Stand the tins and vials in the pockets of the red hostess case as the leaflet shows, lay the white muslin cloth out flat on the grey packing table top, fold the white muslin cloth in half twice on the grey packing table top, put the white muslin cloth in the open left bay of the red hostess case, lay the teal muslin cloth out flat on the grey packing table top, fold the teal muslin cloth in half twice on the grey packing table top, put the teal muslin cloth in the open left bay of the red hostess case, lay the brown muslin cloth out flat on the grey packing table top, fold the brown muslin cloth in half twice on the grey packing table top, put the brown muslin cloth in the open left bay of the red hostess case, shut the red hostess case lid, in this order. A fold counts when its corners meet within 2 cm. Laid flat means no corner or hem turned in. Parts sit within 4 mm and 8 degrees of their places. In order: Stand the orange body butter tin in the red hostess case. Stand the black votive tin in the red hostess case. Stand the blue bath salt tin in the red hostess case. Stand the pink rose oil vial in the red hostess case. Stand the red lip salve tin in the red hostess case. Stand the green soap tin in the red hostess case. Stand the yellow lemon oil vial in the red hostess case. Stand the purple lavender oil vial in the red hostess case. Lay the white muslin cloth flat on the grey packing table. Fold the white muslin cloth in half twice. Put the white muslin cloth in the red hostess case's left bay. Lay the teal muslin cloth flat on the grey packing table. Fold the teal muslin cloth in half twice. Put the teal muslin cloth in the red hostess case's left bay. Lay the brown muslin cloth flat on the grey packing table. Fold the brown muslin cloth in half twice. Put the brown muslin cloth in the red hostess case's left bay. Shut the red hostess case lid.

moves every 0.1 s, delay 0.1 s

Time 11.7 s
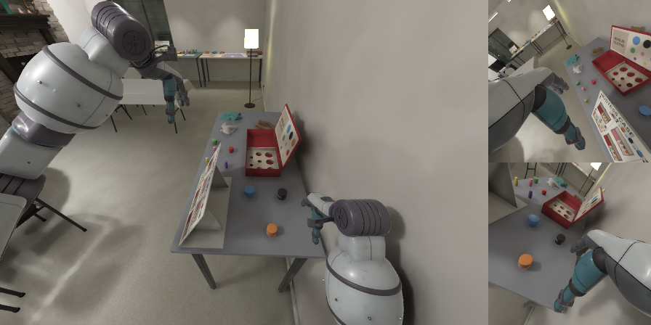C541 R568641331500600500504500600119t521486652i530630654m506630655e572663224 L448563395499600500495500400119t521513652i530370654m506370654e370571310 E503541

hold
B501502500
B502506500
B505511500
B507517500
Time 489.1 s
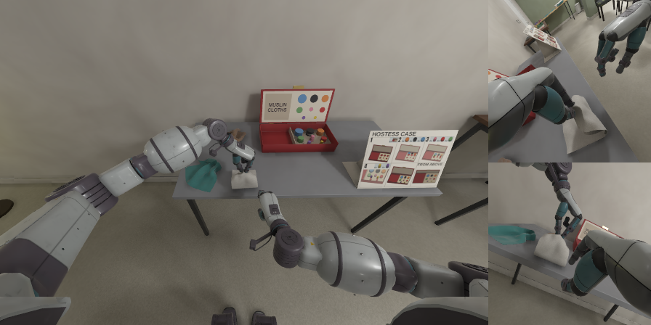C548 R524666339483585549500450587024t521527653i522589654m508554593e644620258 L507654379500600500400500500000t521454654i526433656m509444579e395603312 E500548

L500504521e510495510
L500507520
L500508520
L500510519
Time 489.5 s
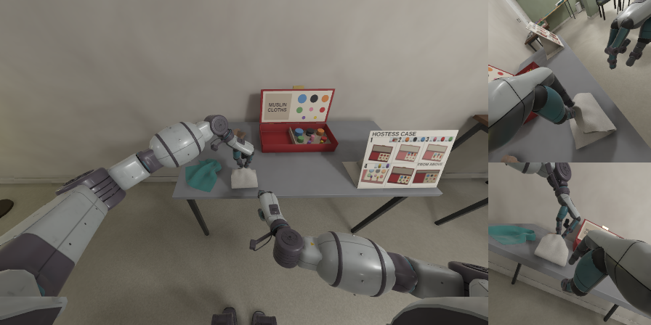C548 R524666339483585549500450587024t521527653i522589654m508554593e644620258 L507656389500600499400500500000t521454654i526433656m509444579e399602316 E500548

L500513518
L500514516
L500513513
L500511510
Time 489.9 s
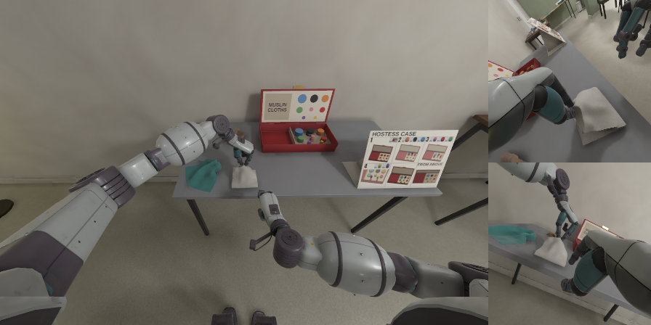C548 R524666339483585549500450587024t521527653i522589654m508554593e644620258 L507661397500600499400500500000t521454654i526433656m509444579e405603318 E500548

L500509506
L500506504
hold
hold
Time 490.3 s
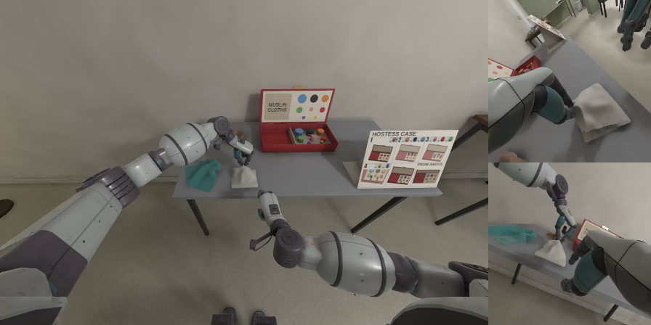C548 R524666339483585549500450587024t521527653i522589654m508554593e644620258 L507665399500600500400500500000t521454654i526433656m509444579e408604319 E500548

L500500500
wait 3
L500497498
L500495495
L500492490
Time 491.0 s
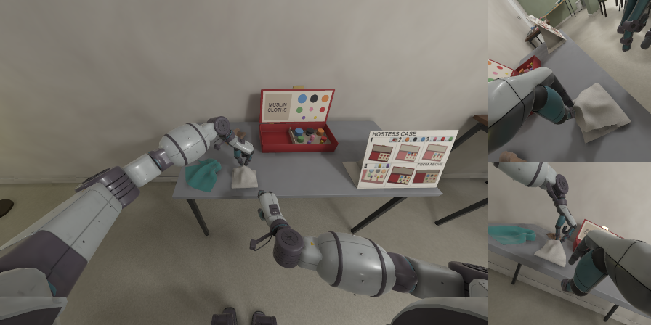C548 R524666339483585549500450587024t521527653i522589654m508554593e644620258 L507664399500600500400500500000t521454654i526433656m509444579e408604319 E500548

L499490487
L500488484
L500488481
L500490479
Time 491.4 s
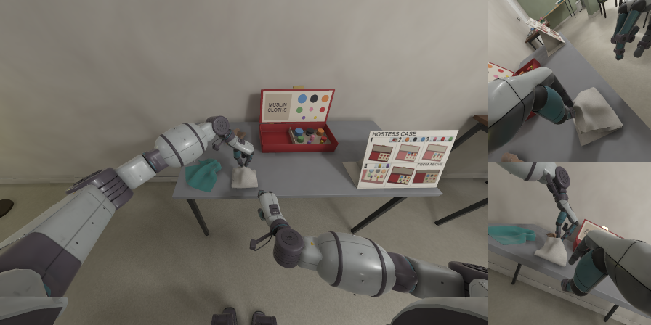C548 R524666339483585549500450587024t521527653i522589654m508554593e645620258 L507660393500600500400500500000t521454654i526433656m509444579e404603317 E500548

L500491478e485497494
L500492478
L500493478
L500496478
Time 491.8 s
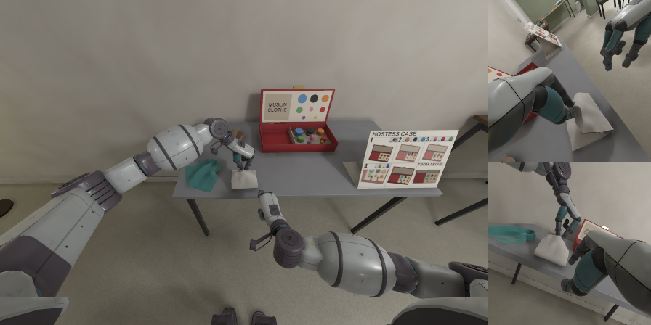C548 R524666339483585549500450587024t521527653i522589654m508554593e645620258 L507656383500600501400500500000t521454654i526433656m509444579e397602314 E500548

L500500477
L500505477
L500508479
L500511484
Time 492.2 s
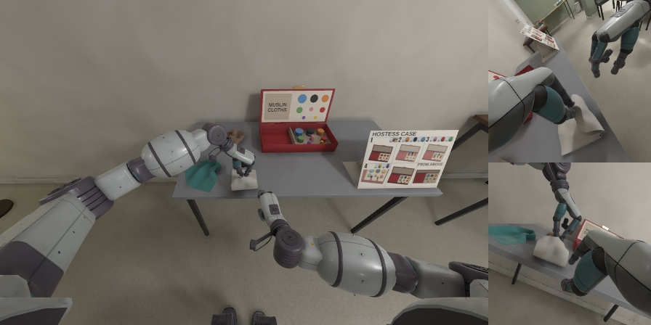C548 R524666339483585549500450587024t521527653i522589654m508554593e645620258 L507656373500600500400500500000t521454654i526433656m509444579e392604310 E500548

L500512489
L500510494
L500507497
L500504499
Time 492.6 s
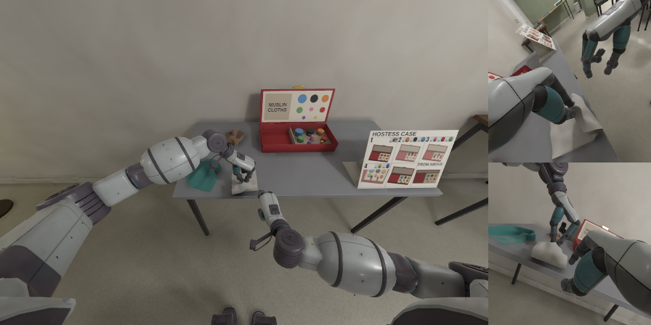C548 R524666339483585549500450587024t521527653i522589654m508554593e645620258 L507660369500600500400500500000t521454654i526433656m509444579e391606307 E500548

hold
hold
L500500500
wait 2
L500500502
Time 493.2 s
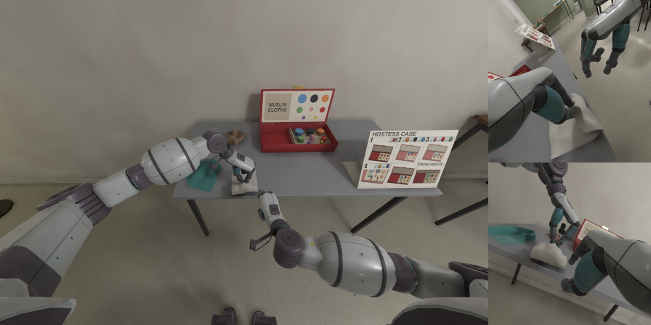C548 R524666339483585549500450587024t521527653i522589654m508554593e645620258 L507661369500600500400500500000t521454654i526433656m509444579e391606306 E500548

L500500505
L500500509
L500501511
L500501514
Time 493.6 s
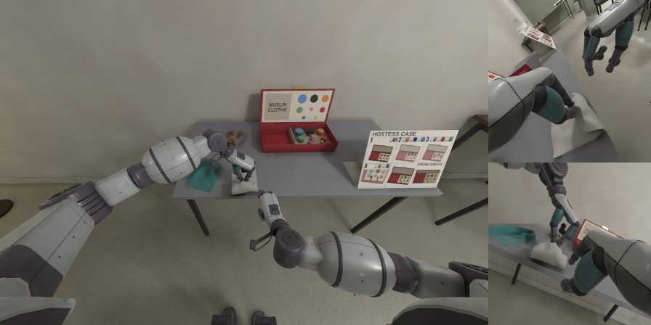C548 R524666339483585549500450587024t521527653i522589654m508554593e645620258 L507661372500600500400500500000t521454654i526433656m509444579e392606307 E500548

L500501515
L500501516
L500502516
L500503516
